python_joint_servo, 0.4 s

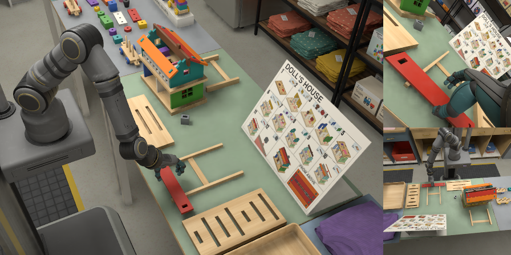R joints 35 36 -22 120 93 40 -134, 356 -269 44, 0 0 -100, 100 0 0, 51, tips 12 7 104, 20 72 105, 5 71 105. Torso joints 578. Base. Camera 34 -1074 1103, 32 64 -70, 90 -45 0
arm.servo_j([0.617, 0.634, -0.381, 2.099, 1.627, 0.704, -2.340])
arm.gripper.move(0.051)
arm.move_thumb(0.012, 0.007, 0.104)
arm.move_index(0.020, 0.072, 0.105)
arm.move_middle(0.005, 0.071, 0.105)
torso.move(0.578)
base.move(0.000, 0.000, 0.000)

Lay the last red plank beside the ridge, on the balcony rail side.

arm.servo_j([0.635, 0.700, -0.358, 2.079, 1.700, 0.707, -2.414])
arm.gripper.move(0.052)
arm.move_middle(0.005, 0.072, 0.105)
